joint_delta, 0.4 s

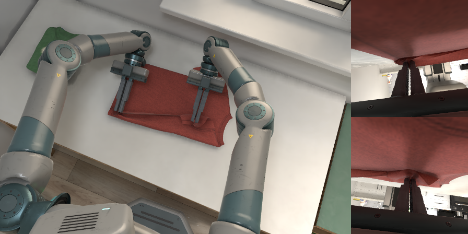R joints 79 3 -107 42 -50 114 -139, 548 -51 33, -82 -1 -57, 2 -100 0, 4. L joints 83 20 -124 57 141 -115 31, 494 225 30, -93 -1 -37, 2 -100 0, 5. Torso joints 669. Base. Camera 125 -116 1163, 34 11 -94, 33 -95 0

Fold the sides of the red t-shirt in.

R544555517639507447570497 L518513503536493525516501 B500500500
